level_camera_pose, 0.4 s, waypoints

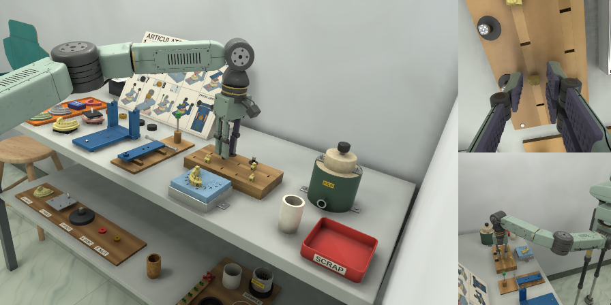R 37 396 847, -1 100 -1, -72 -1 -69, 27. Base. Camera 461, 5 43 90, 99 -10 0
R509599462499600499428499431027 B500500500

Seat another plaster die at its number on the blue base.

R509603462500600500428500431027
